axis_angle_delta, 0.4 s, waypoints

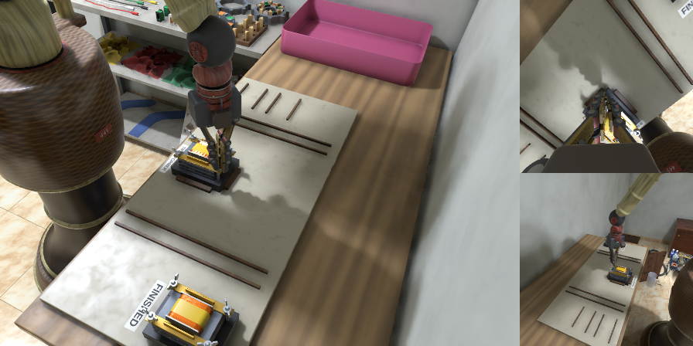R 567 -29 103, 1 0 -100, -66 -75 -1, 3. Base. Camera 875 -547 692, -26 64 -72, 91 41 4

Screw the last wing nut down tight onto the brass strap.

position: -0.1 0.0 -0.1; rotation: -0.08 0.71 0.70 0.4; gripper: 0.9
base: 0.0 0.0 0.0
